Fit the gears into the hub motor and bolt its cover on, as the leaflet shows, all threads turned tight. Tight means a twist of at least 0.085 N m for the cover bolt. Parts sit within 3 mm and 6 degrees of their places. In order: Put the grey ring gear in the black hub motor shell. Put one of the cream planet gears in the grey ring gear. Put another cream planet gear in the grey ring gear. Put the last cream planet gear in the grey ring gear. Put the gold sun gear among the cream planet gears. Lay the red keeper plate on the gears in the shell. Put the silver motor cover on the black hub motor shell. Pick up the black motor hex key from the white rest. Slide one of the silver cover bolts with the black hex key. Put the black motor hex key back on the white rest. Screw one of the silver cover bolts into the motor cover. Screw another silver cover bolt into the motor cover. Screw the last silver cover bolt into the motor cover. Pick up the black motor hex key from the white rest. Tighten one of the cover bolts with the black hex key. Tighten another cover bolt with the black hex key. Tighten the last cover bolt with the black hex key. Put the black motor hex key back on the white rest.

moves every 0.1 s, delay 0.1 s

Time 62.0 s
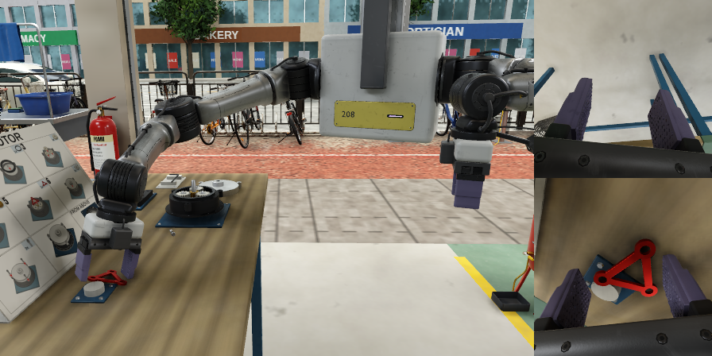C516 R422595420477595481573530562075e443534508 L587560420500600500464500407060e668508418

hold
R500500500500500500460
R500500500500500500460
R500500500500500500460
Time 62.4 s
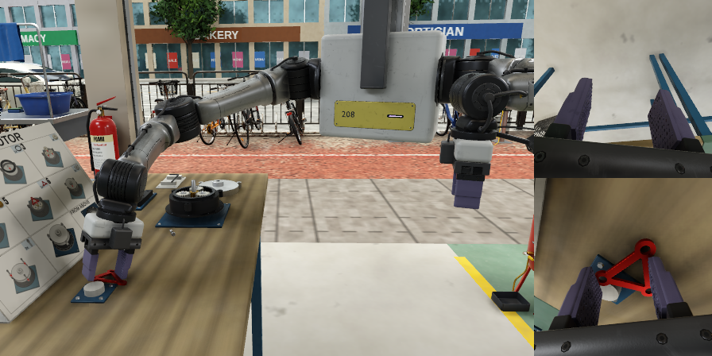C516 R422595420477595481573530562046e443534508 L587560420500600500464500407060e668508418

R500500500500500500460
hold
hold
hold
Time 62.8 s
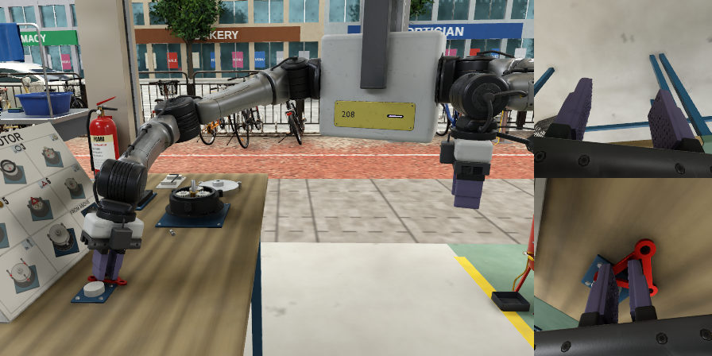C516 R422595420477595481573530562014e443534508 L587560420500600500464500407060e668508418

hold
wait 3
R500500500500500500540
R500500500500500500540
R500500500500500500540
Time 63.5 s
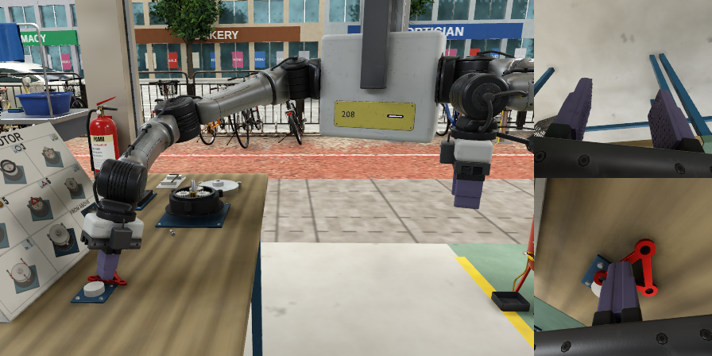C516 R422595420477595481573530562000e443534508 L587560420500600500464500407060e668508418

R500500500500500500540
R500500500500500500540
R500500500500500500540
R500500500500500500540
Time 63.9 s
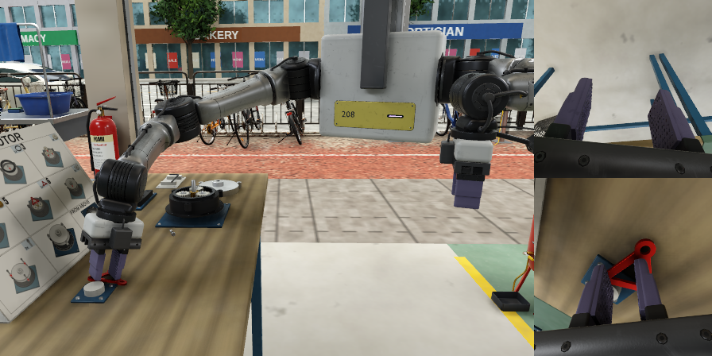C516 R422595420477595481573530562030e443534508 L587560420500600500464500407060e668508418

R500500500500500500536
hold
hold
hold
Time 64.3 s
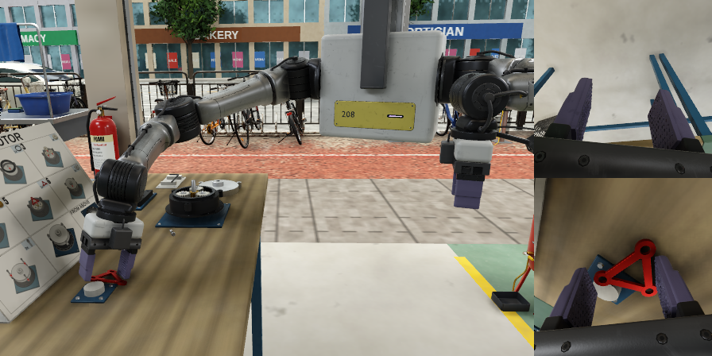C516 R422595420477595481573530562066e443534508 L587560420500600500464500407060e668508418

hold
R501494502501500499500
R501485504502500498500
R498478508506500493500
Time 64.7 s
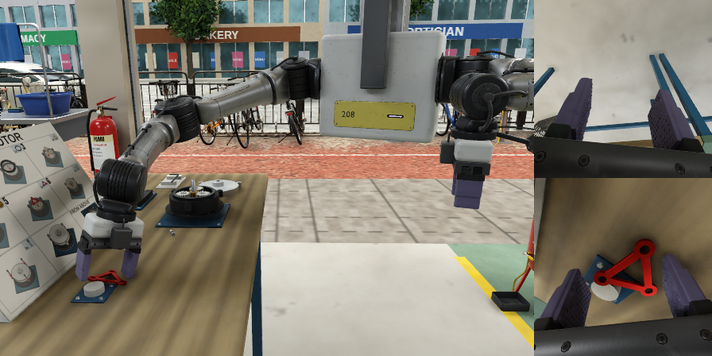C516 R422595420478596481573529562075e442533508 L587560420500600500464500407060e668508418

R493475512511500487500
R492478512513500485500
R494484508510500488500
R498492504506500492500
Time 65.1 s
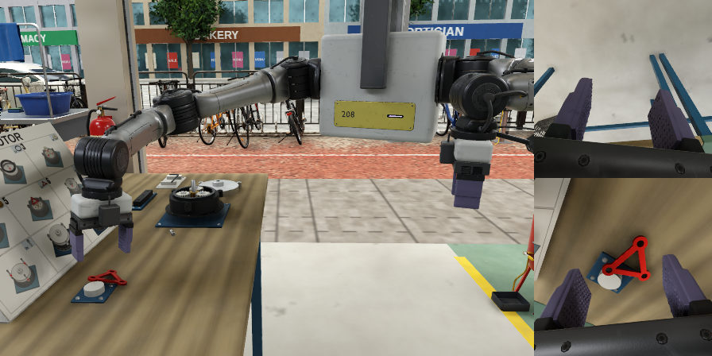C516 R420586424490599492576512564075e443529506 L587560420500600500464500407060e668508418

R499497502
R500500501
hold
hold
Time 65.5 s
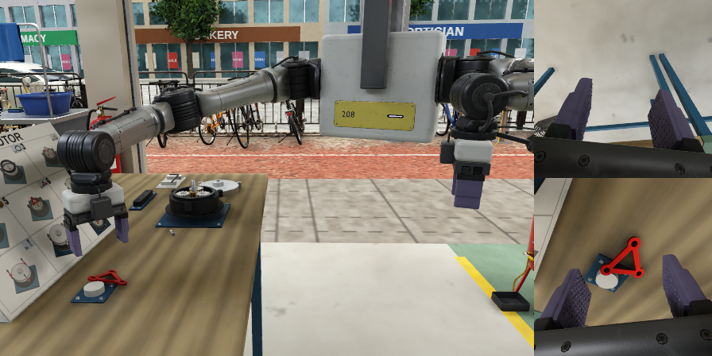C516 R419583426500600500576500565075e444527503 L587560420500600500464500407060e668508418

R503508496495500507500
R506516491490500513500
R508522490488500514500
R506522489489500513500e497507508
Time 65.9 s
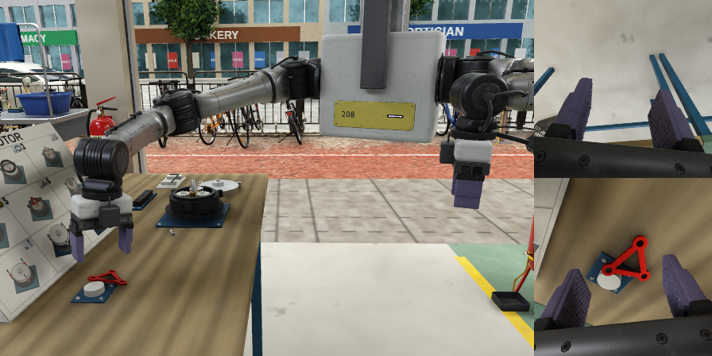C516 R421587424488599490575515564075e442529507 L587560420500600500464500407060e668508418

R503520491492500509500e500506502
R500515494496500504500e503508499
R499510497e503506498
hold
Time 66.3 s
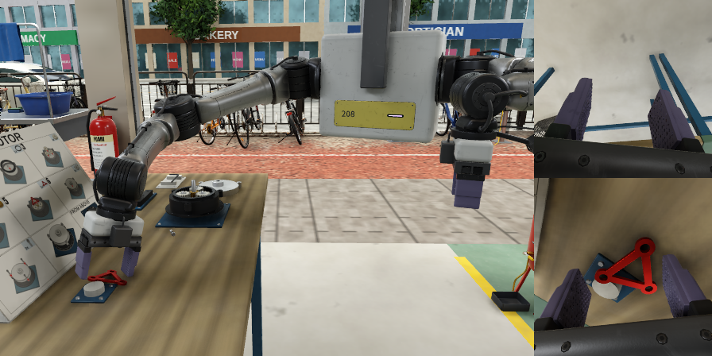C516 R422595420477596481573530562075e442533508 L587560420500600500464500407060e668508418

hold
R500500499500500500460
R500500500500500500460
R500500500500500500460
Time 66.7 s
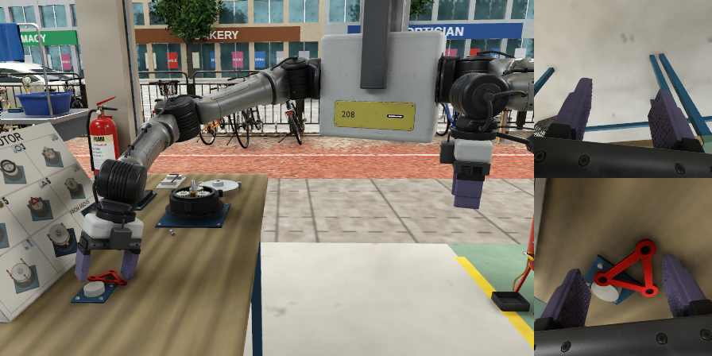C516 R422596420477596481573529562075e443533508 L587560420500600500464500407060e668508418

hold
hold
R500500500499500501460
R500500500500500500460
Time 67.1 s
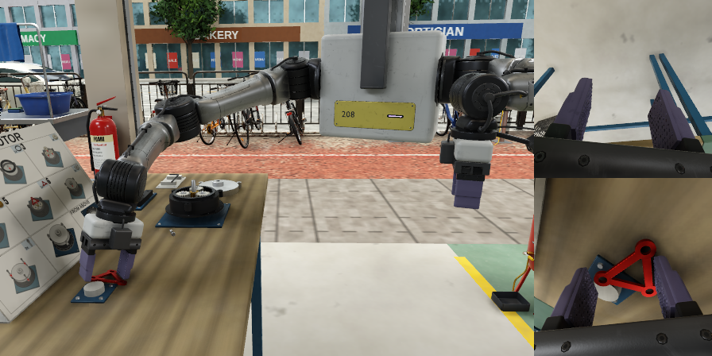C516 R422596420477596481573529562060e443533508 L587560420500600500464500407060e668508418

R500500501500500500460
R500499500500500500460
R500500500500500500467
hold
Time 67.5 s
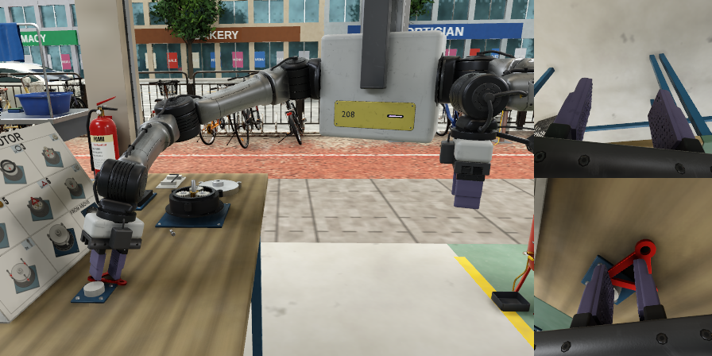C516 R422595420477595481573530562024e443533508 L587560420500600500464500407060e668508418

hold
hold
hold
hold
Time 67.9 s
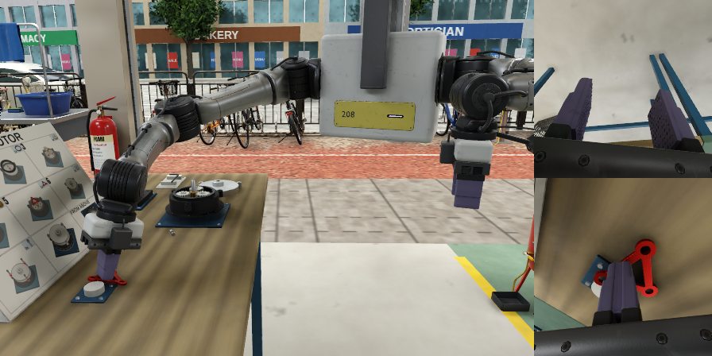C516 R422596420477595481573530562000e443533508 L587560420500600500464500407060e668508418

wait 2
R500500500500500500540
R500500500500500500540
R500500500500500500540
R500500500500500500540
R500500500500500500540
R500500500500500500540
R500500500500500500540
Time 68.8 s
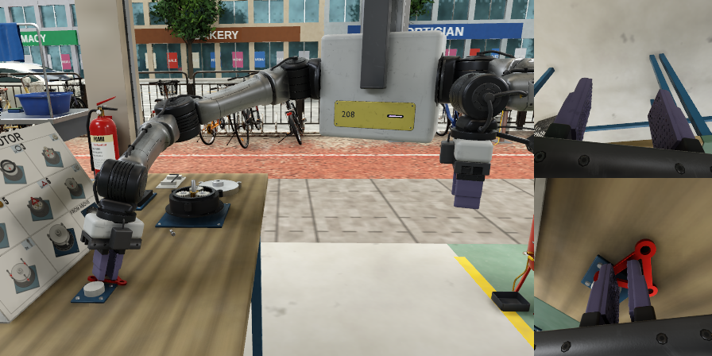C516 R422596420477595481573530562017e443533508 L587560420500600500464500407060e668508418

R500500500500500500540
R500500500500500500539
hold
hold
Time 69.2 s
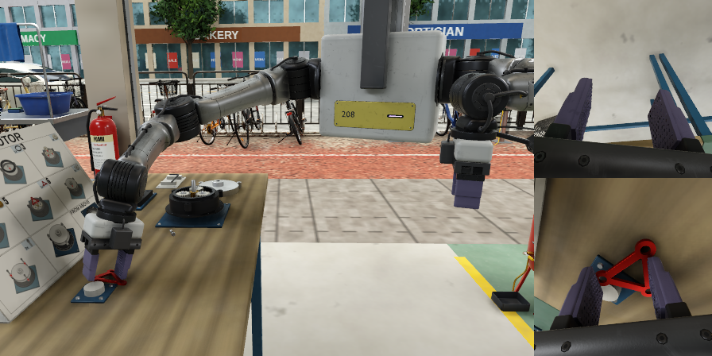C516 R422596420477595481573530562053e443533508 L587560420500600500464500407060e668508418

hold
hold
hold
R500498500
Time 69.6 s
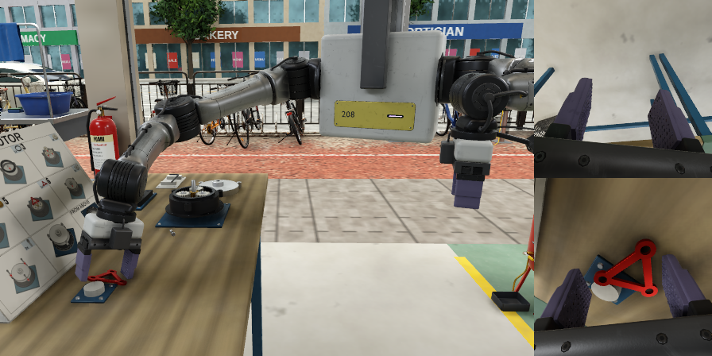C516 R422596420477595481573530561074e443533508 L587560420500600500464500407060e668508418

R501490503502500498500
R501481506504500496500
R496476510508500490500
R492476513513500485500
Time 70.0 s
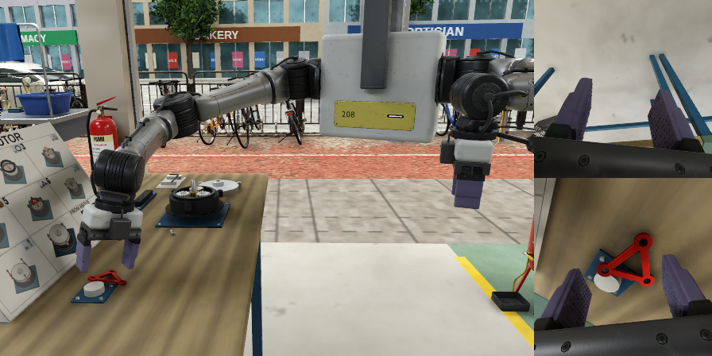C516 R422590422481597485574524563074e442531509 L587560420500600500464500407060e668508418

R493480510512500486500
R496488506508500490500
R498495504504500495500
hold
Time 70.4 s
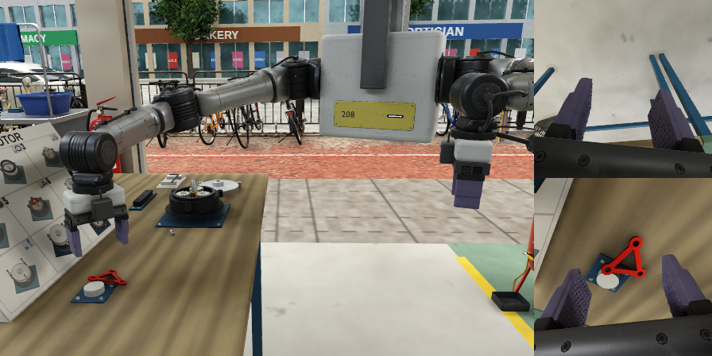C516 R419583426500600499576501565074e444527504 L587560420500600500464500407060e668508418

hold
hold
R501494499499507499500
R502488499498515498511
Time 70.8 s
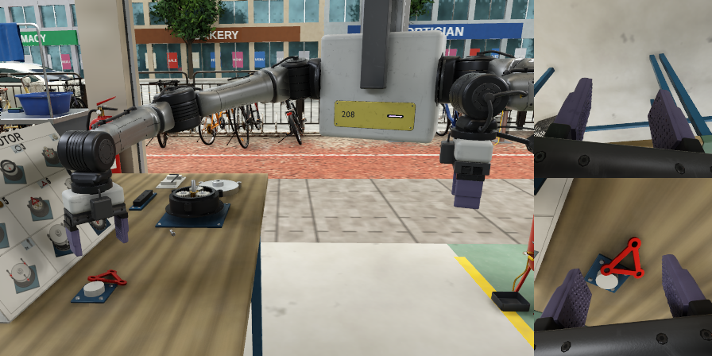C516 R419582426500600500577500564074e444527503 L587560420500600500464500407060e668508418

R503488498496523498500
R505492497495530498500
R505495497494534498500e493497511
R505497497493535498500e493499512
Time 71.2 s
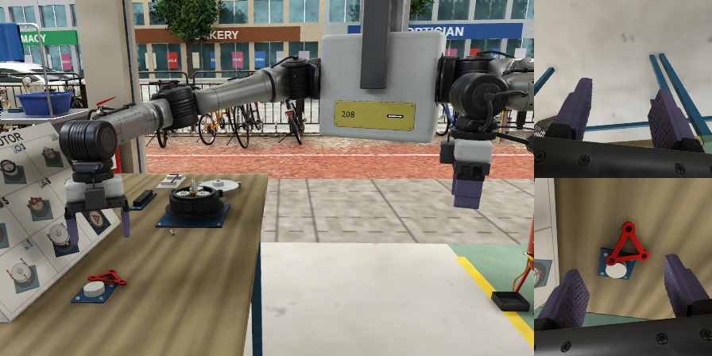C516 R421578425502600494593500537079e442526506 L587560420500600500464500407060e668508418

R505498497493534499500e494503512
R504501497493534500500e495504512
R504503497493535501500e496504509
R503506497494535502500e498504507
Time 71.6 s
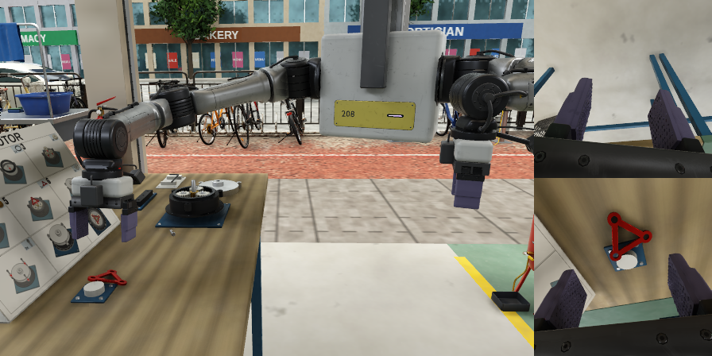C516 R423578424496598483598501479085e439527511 L587560420500600500464500407060e668508418

R503513497494535503500e500507503
R503521497494533503500e502510500
R502530498496527503500
R500537498497521502500
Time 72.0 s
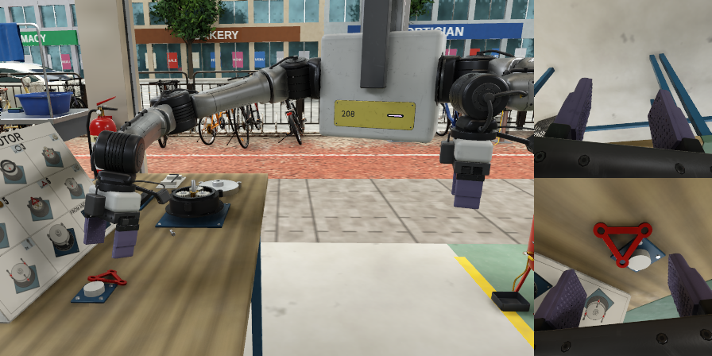C516 R424585422482596480575501434085e439530513 L587560420500600500464500407060e668508418

R499533498498512501500
R499524499499505501460
R499512499500501501460
R499504500500500500460
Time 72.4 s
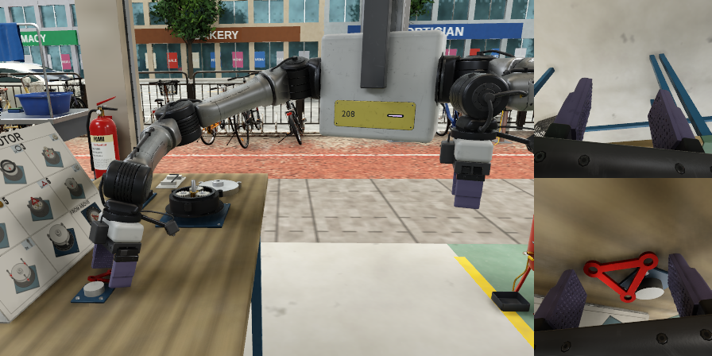C516 R424597422477595481564500423085e442536510 L587560420500600500464500407060e668508418

hold
R500500500500500500460
R500500500500500500460
R500500500500500500490
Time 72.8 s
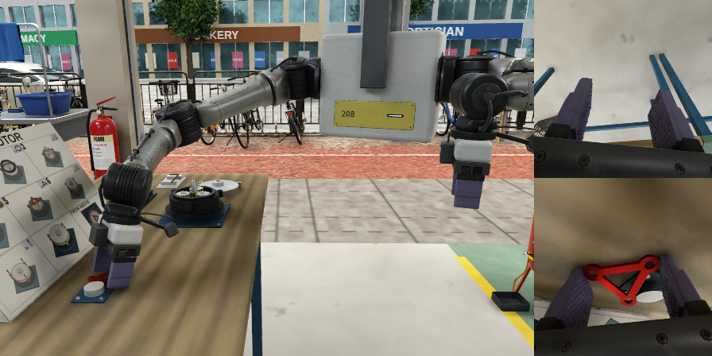C516 R424598422477595481564500423069e443537510 L587560420500600500464500407060e668508418

R500500500500500500490
R500500500500500500490
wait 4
R503488502
R507477508
R510476525502502498500
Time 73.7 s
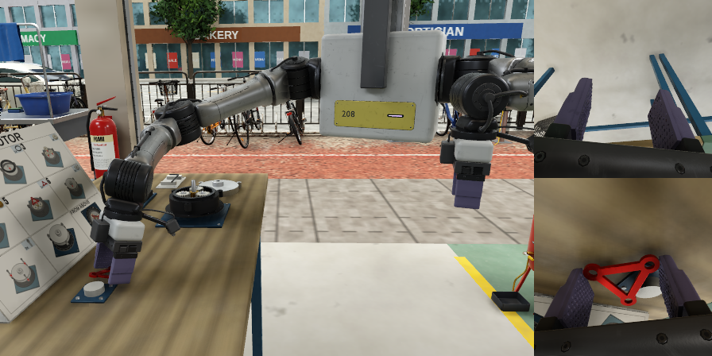C516 R425594422477595481564500423069e442536511 L587560420500600500464500407060e668508418

R513481543503503496500e480488538
R515484554503504496500e479486546
R516486557504504495500
R517486557504504494500
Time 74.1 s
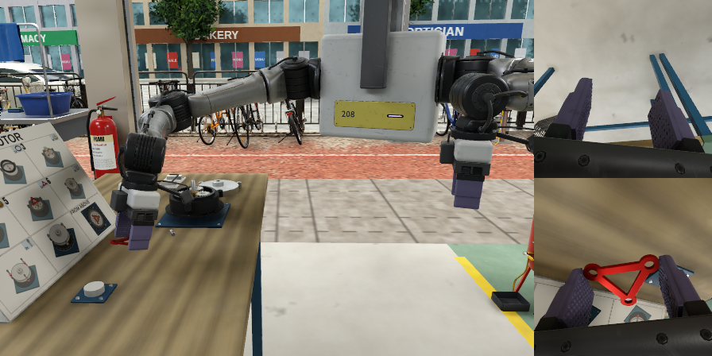C516 R429586438479597484561500421069e434531526 L587560420500600500464500407060e668508418

R517486556504504494500
R516486557504504495500
R516487558504504495500
R517486557504505494500
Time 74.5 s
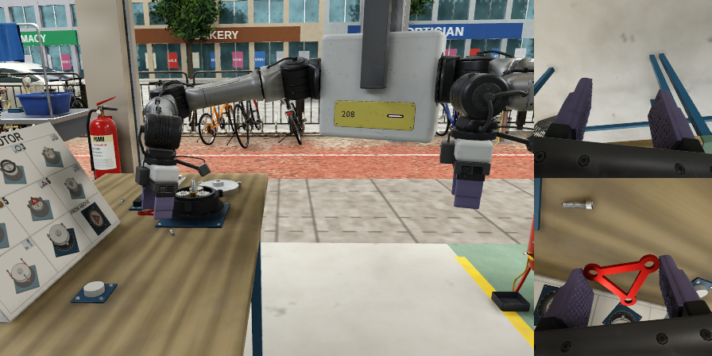C516 R437579465487599491556500417069e429527547 L587560420500600500464500407060e668508418

R517486557504505494500
R516486557504504495500
R516486556504504495500
R516487554503504494500
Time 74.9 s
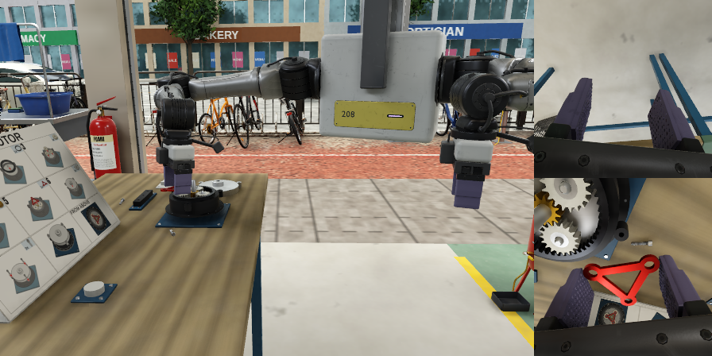C516 R444573490493600496550500413069e429520568 L587560420500600500464500407060e668508418

R515490549503504495500
R509501532502502497500
R504513514501501498500
R501519503
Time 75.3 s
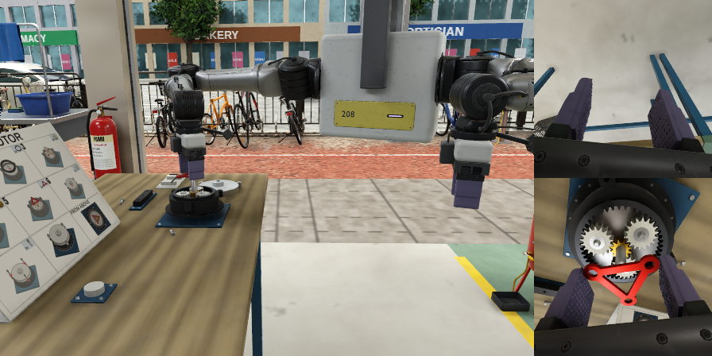C516 R449571507499600500546500411069e434513586 L587560420500600500464500407060e668508418

R500519501
R500512501
R500504500
hold
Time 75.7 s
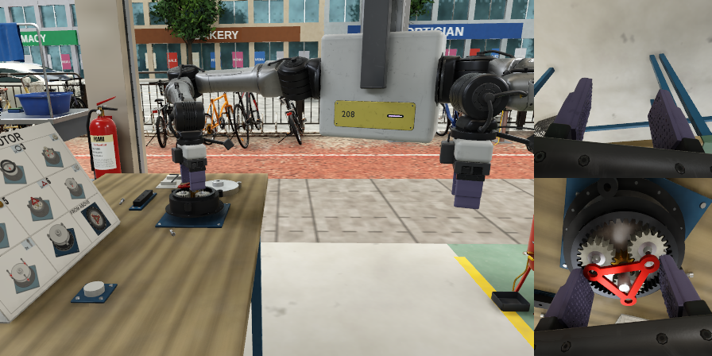C516 R450578508500600500546500411069e434514586 L587560420500600500464500407060e668508418

hold
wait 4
R500499499
hold
hold
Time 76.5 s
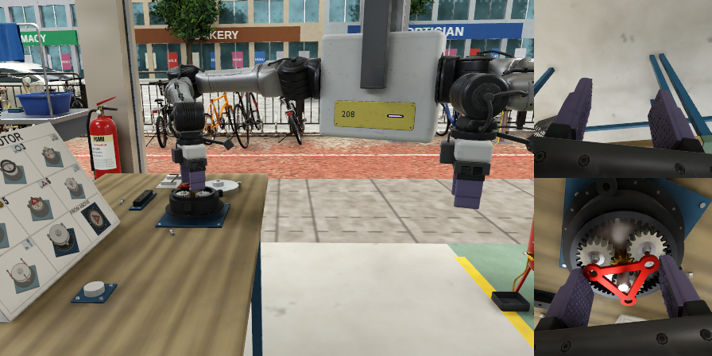C516 R450578507500600500546500411069e434514585 L587560420500600500464500407060e668508418

hold
R501501501
R502503501
R502505501
R501506501
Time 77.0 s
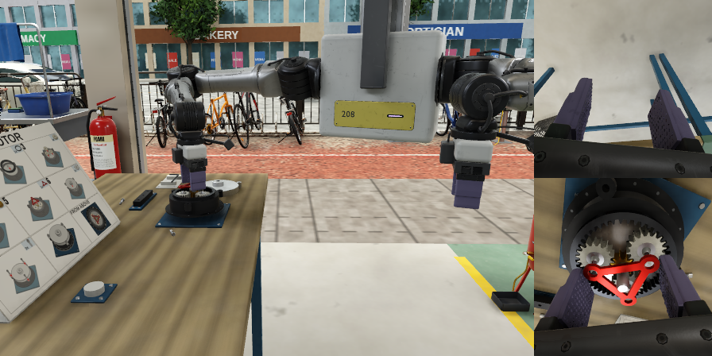C516 R450578507500600500546500411069e434515585 L587560420500600500464500407060e668508418

R500506501
R500505500
R500505500
R500505500
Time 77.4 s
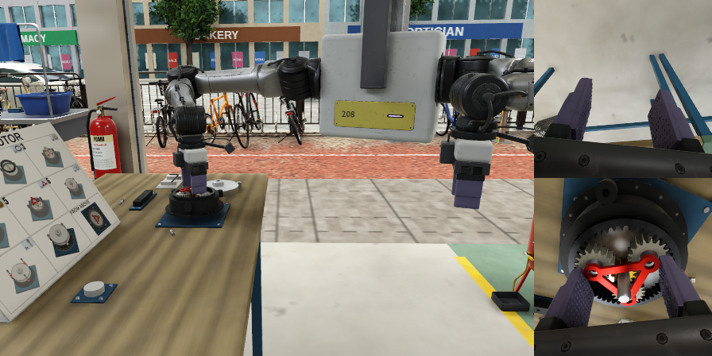C516 R450581508500600500546500411069e433515585 L587560420500600500464500407060e668508418

R500504500
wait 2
R500501500500500500510
R500501500500500500509
hold
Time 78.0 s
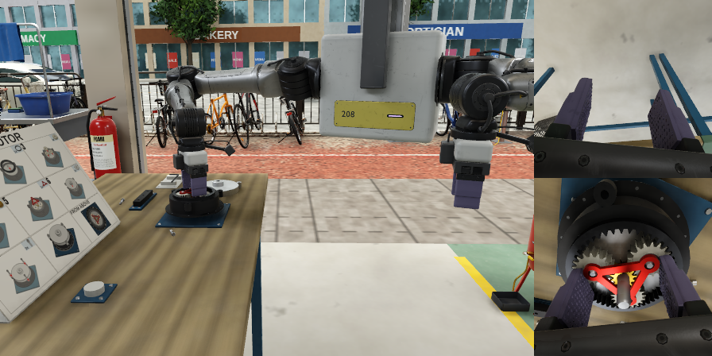C516 R450582508500600500546500411069e433515585 L587560420500600500464500407060e668508418

hold
hold
hold
hold
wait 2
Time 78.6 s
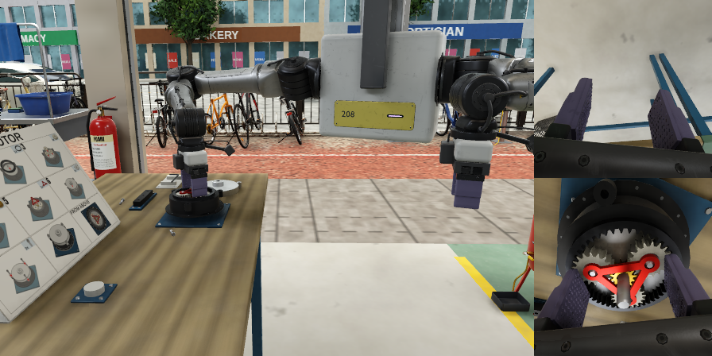C516 R450582508500600500546500411078e433515585 L587560420500600500464500407060e668508418

hold
R500491500
R500480500
R500468500
R500463500
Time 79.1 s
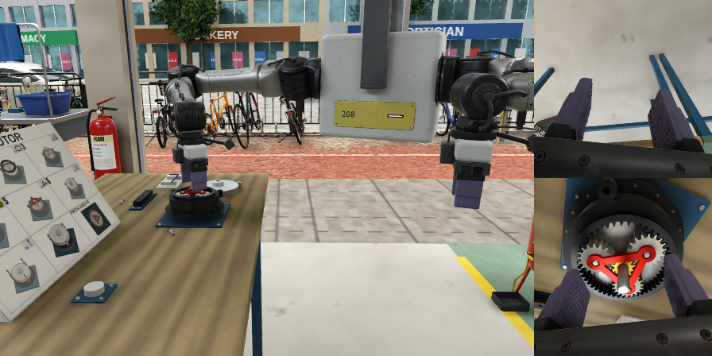C516 R450576508500600500546500411078e434514586 L587560420500600500464500407060e668508418

R500468500
R500479500
R500490500
R500497500
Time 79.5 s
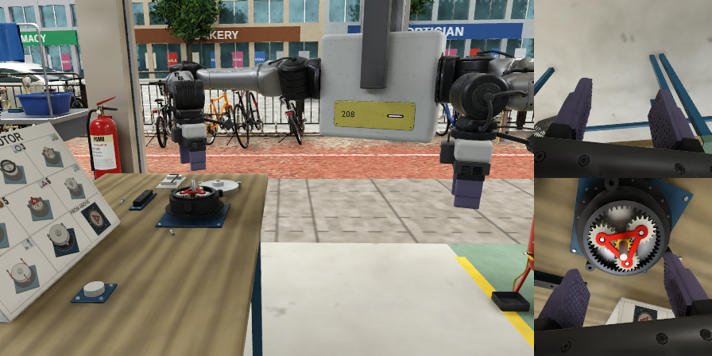C516 R450564508500600500546500411078e434512588 L587560420500600500464500407060e668508418

hold
hold
B500500497
B500500487
R500500500 B500500473
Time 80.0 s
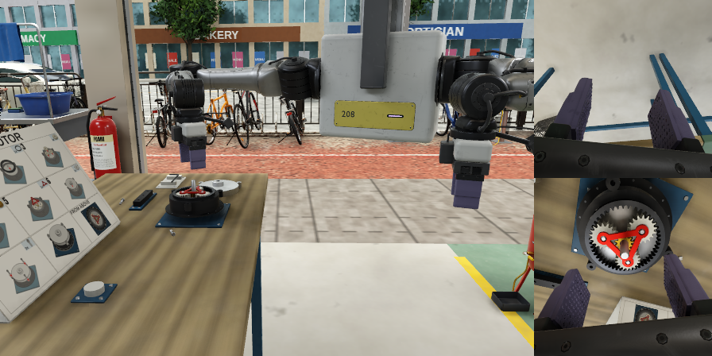C516 R450564509500600500545500411078e434512588 L586560420500600500464500407060e668508417

B500500459
B500500447
B500500437
B500500431
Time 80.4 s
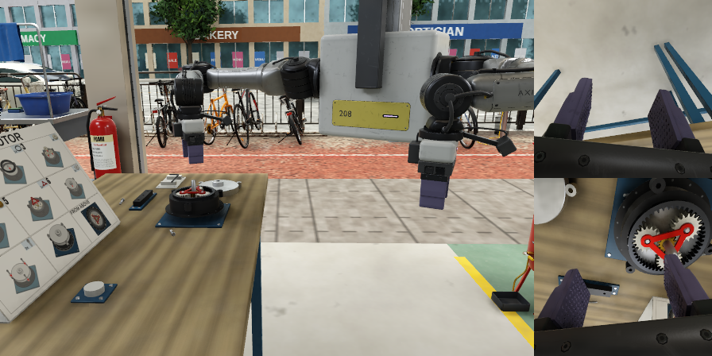C516 R447564526500600500533500406078e441512604 L570560420500600500451500413060e654508408

B500500428
B500500427
B500500430
B500500434
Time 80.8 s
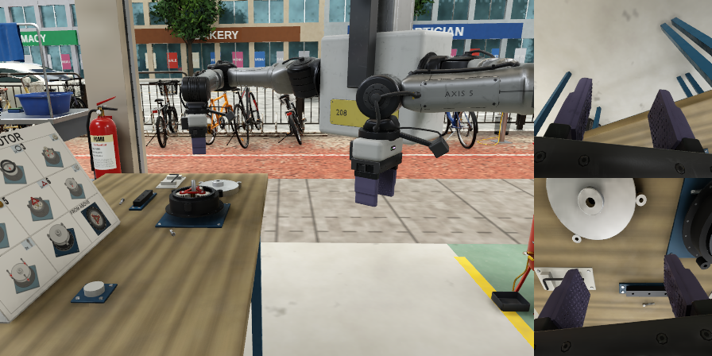C516 R448564555500600500512500401078e459512632 L545560424500600500434500425060e624508395

B500500443
B500500453
B500500466
B500500479
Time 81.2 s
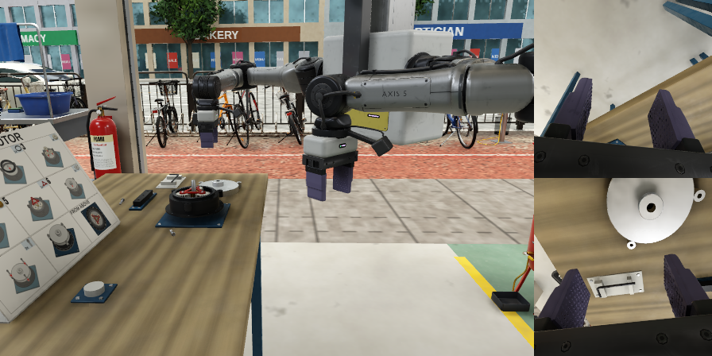C516 R453564576500600500495500400078e478512652 L527560432500600500422500437060e598508389

hold
hold
hold
hold
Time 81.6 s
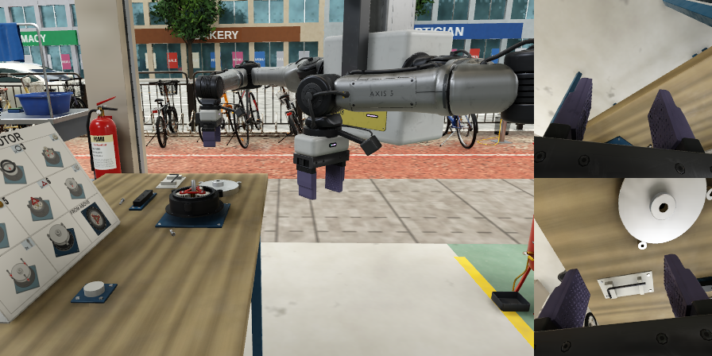C516 R454564579500600500493500400078e482512656 L525560433500600500421500439060e593508388

hold
R501501500500495500492
R502503500500488500500
R504505500500478500500
